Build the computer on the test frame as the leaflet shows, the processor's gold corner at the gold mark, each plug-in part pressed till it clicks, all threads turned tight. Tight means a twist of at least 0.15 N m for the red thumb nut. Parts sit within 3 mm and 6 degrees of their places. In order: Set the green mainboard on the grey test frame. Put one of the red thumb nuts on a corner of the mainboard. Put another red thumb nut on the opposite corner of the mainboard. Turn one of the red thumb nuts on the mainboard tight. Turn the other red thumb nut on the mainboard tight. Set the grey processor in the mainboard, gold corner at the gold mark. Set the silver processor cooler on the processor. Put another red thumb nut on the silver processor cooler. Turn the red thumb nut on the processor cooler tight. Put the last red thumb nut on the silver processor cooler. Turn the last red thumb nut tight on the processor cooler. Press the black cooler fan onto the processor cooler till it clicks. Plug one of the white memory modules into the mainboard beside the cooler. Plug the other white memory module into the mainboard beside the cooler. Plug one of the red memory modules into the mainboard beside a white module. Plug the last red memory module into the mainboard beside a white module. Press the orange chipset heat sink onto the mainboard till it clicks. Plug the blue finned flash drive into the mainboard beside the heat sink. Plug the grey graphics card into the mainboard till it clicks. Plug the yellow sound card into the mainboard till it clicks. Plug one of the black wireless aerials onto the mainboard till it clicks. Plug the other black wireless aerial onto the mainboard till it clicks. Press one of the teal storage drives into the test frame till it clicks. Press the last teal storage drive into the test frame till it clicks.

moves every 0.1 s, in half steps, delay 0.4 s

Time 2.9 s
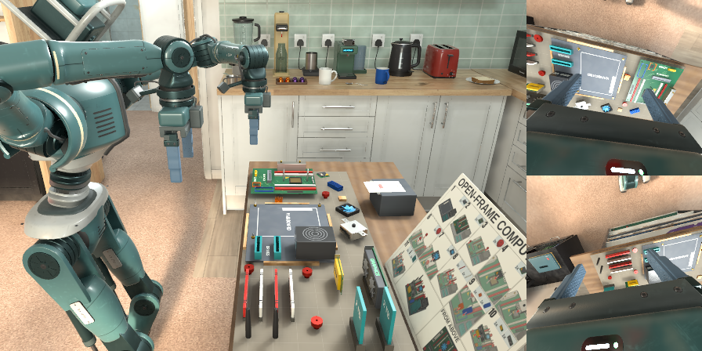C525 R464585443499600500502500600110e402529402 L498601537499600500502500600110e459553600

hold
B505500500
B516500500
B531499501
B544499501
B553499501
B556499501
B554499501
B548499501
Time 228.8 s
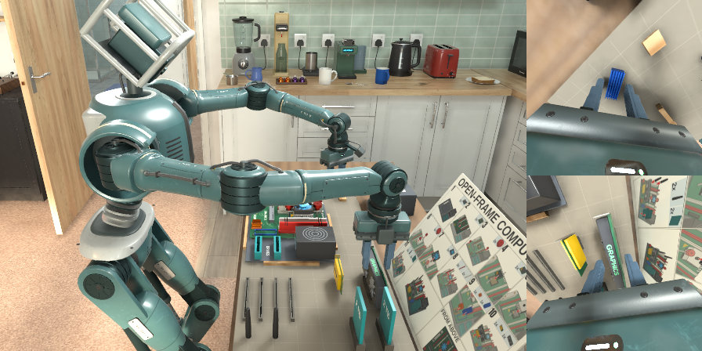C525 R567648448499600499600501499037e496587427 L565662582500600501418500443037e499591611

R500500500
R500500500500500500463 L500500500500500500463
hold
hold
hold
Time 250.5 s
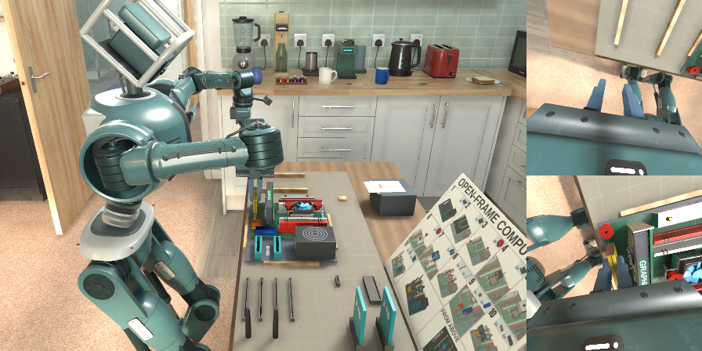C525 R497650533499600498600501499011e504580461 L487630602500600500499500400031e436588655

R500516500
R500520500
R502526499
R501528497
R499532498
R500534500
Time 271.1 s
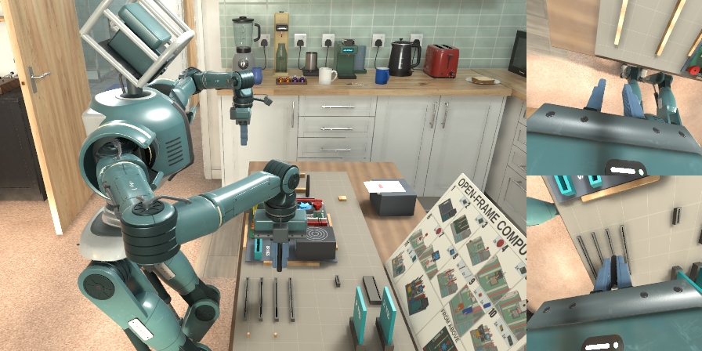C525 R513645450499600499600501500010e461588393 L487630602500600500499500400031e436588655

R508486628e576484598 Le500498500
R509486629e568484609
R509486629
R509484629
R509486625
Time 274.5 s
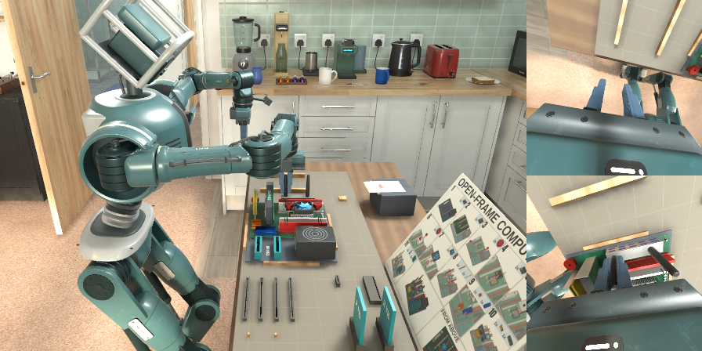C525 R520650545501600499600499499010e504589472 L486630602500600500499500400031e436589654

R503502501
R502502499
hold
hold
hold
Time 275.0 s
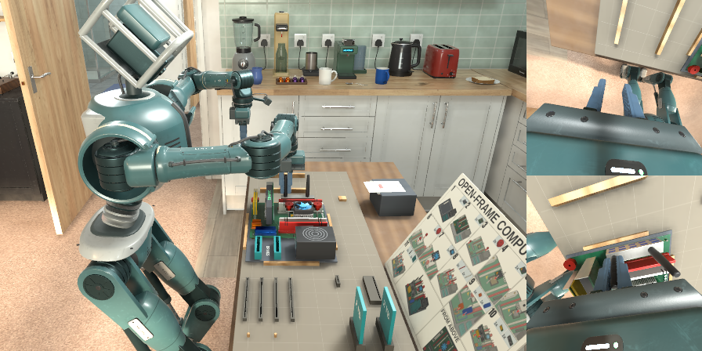C525 R520650545500600499600500499010e504590472 L486630602500600500499500400031e436589654

hold
R500500500
R499496498
hold
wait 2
R500500500
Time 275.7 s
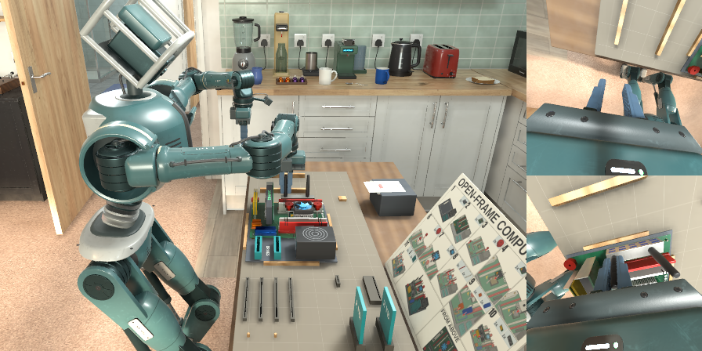C525 R520650545500600499600500499010e504590472 L487630602500600500499500400031e436589654

hold
hold
hold
R499500498500500500510
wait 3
R501488502
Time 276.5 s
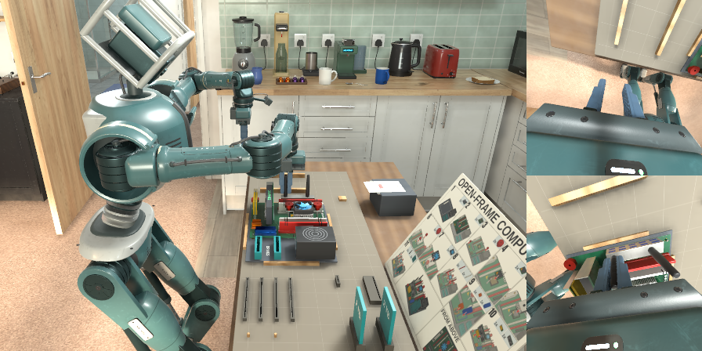C525 R520650545500600499600500499010e504589472 L487630602500600500499500400031e436589654

R500462500
R500432500
R503404496
R508402477
R521430434
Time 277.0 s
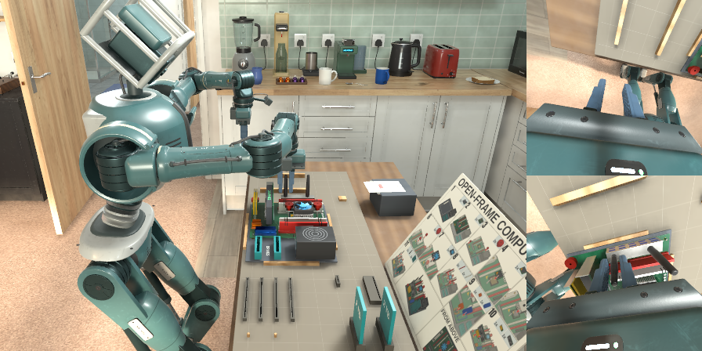C525 R520648545500600499600500499020e504589472 L487630602500600500499500400031e436589654

R534464399500500500503
R540488385
R540498385
R540502385
R541504384
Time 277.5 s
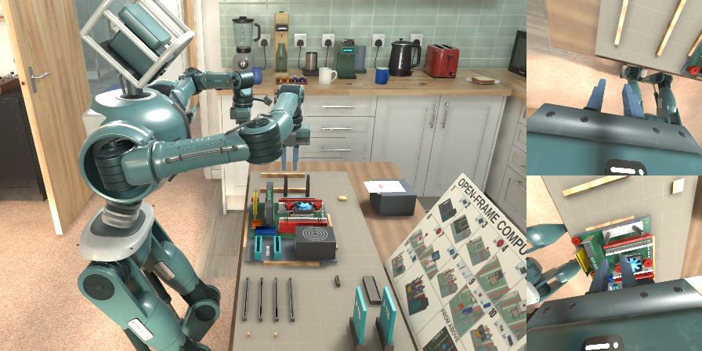C525 R524627535500600499600500499020e503578466 L487630602500600500499500400031e436589655

R541506382
R541504382
R541502384
R541502387
R540504385
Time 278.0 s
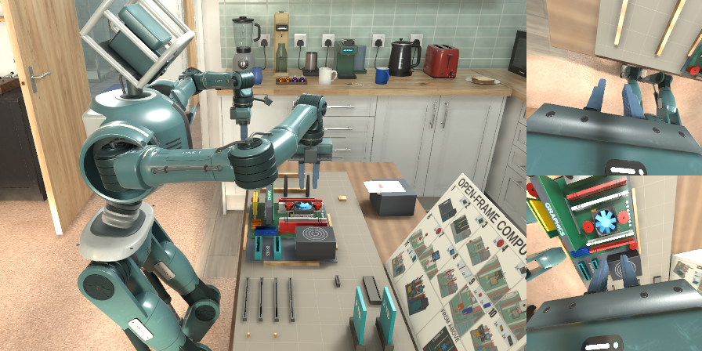C525 R535626503500600499600500499023e500579439 L487630602500600500499500400031e436589655

R540504385
R538504386500498500500
R540504385
R541502384
R540502385
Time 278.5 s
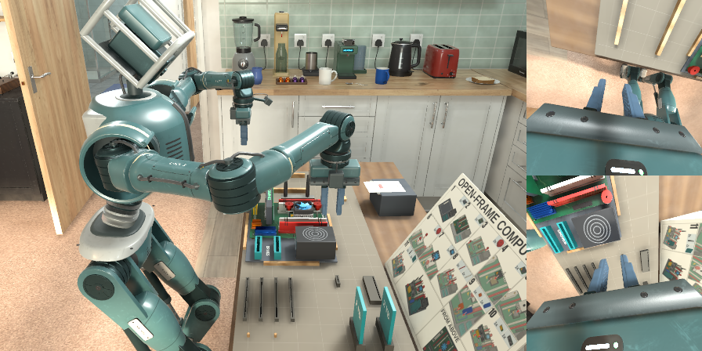C525 R547627467500600500600500499023e490583418 L487630602500600500499500400031e436589654

R538504390
R534506399
R532508412
R527510424
R524516435
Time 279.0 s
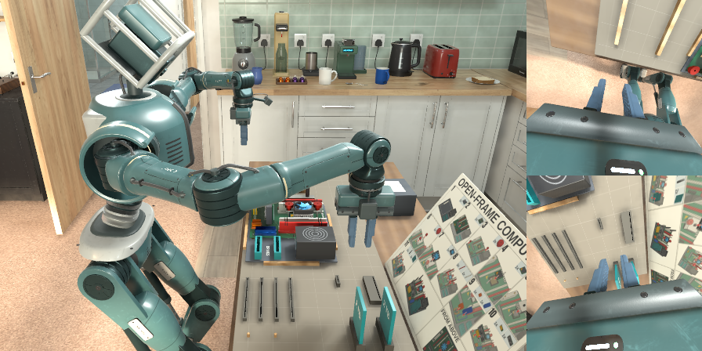C525 R556628438499600500600501499023e486584413 L487630602500600500499500400031e436589654

R519522451
R513528466
R509528479
R504522491
R501514497
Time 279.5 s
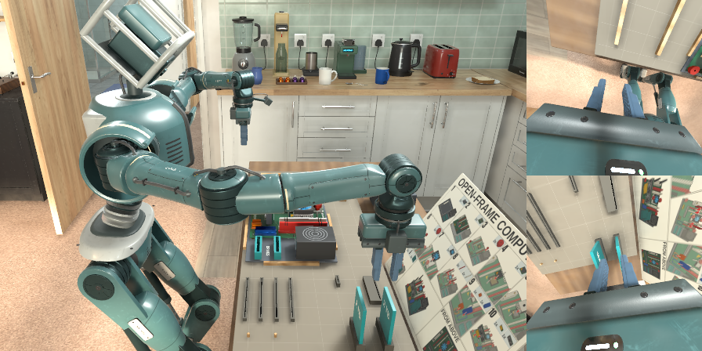C525 R563632416500600500600500499023e488585416 L487630602500600500499500400031e436589654

hold
R500502500
hold
hold
hold
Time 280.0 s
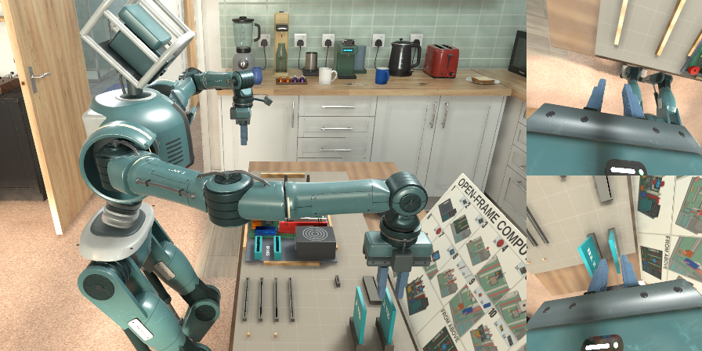C525 R565637412500600500600500500023e490587418 L487630602500600500499500400031e436589654

R503512501
R504526503
R503534501
R500536500
R500528500
R500518500
hold
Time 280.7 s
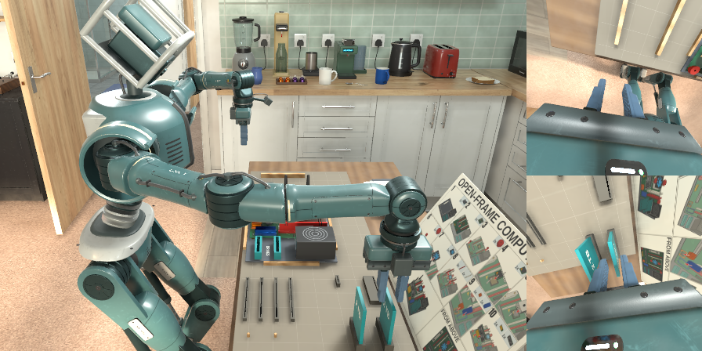C525 R565640413500600500600500499023e490589418 L487630602500600500499500400031e436589654

hold
R500500500498500501477
hold
R501500502500500500500
R500498500
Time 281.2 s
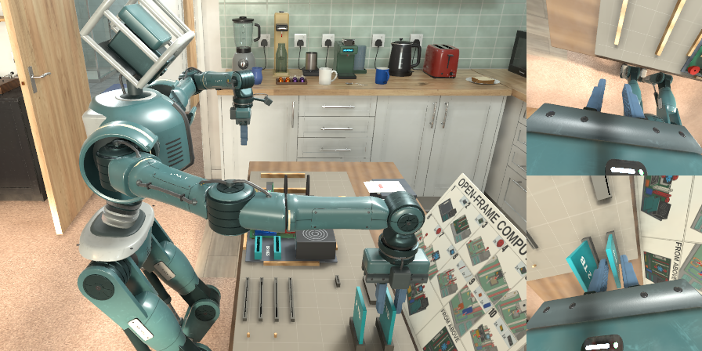C525 R565647413500600500600500500023e490592418 L487630602500600500499500400031e436589654

hold
hold
hold
hold
R500472500
